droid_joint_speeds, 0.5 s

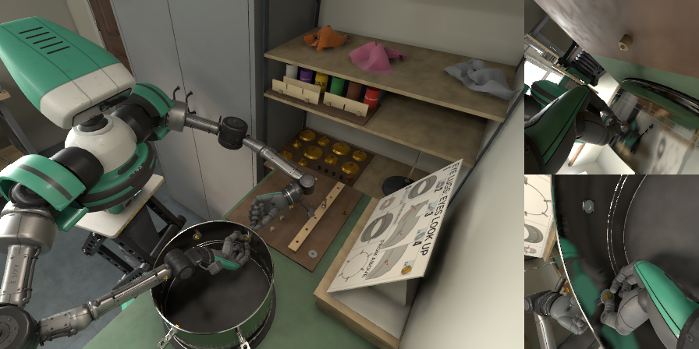R joints 70 62 -89 120 64 -21 152, 462 -29 109, 21 98 -1, 49 -11 -86, 5, tips 18 30 107, 19 57 108, 7 43 74, -10 41 66, -21 39 59. L joints 73 20 -80 46 143 -107 140, 471 14 114, -22 -97 -1, 85 -20 49, 0, tips 16 -38 124, 16 -54 126, 7 -45 64, -10 -43 57, -21 -41 52. Torso joints 346. Base. Camera 664 -488 833, -23 70 -68, 95 32 0

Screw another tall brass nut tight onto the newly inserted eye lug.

[0.12, -0.08, 0.05, -0.21, 1.20, -0.37, -0.46, 1.00, 0.001, 0.015, -0.006, 0.004, -0.017, -0.008, 0.000, -0.002, -0.010, 0.000, 0.001, -0.010, 0.001, 0.001, -0.008, -0.08, 0.51, 0.12, 0.92, -0.45, 0.82, -0.69, 1.00, -0.003, 0.000, -0.001, -0.001, 0.004, -0.002, 0.000, 0.000, 0.002, 0.001, 0.000, 0.004, 0.000, 0.000, 0.000, 0.001, 0.000, 0.000, 0.000]
